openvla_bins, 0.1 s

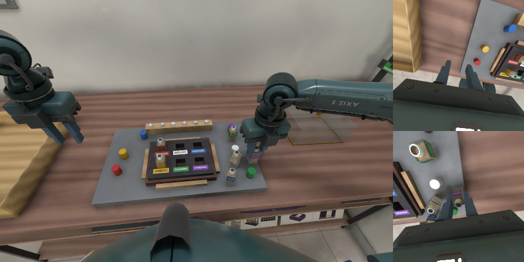R 175 62 511, -1 70 71, 99 -11 12, 25. L -318 18 428, -1 70 71, 100 -6 7, 36. Base. Camera 478, 0 -70 -71

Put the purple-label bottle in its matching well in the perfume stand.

126 119 119 128 129 129 1 128 128 128 128 128 128 83 128 128 128
